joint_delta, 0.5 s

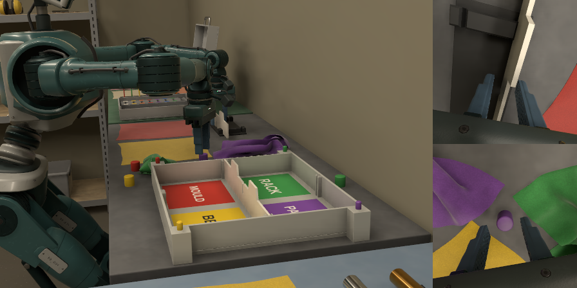R joints 94 42 -97 112 -89 85 -81, 418 -152 42, 0 0 -100, -50 -87 0, 43. L joints 90 37 -94 81 91 -87 -45, 536 203 32, -1 0 -100, -100 0 1, 30. Torso joints 307. Base. Camera 199 -1479 401, 18 95 -25, 98 -20 -4

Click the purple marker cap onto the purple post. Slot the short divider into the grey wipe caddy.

R476498487496474479500500 B500500500
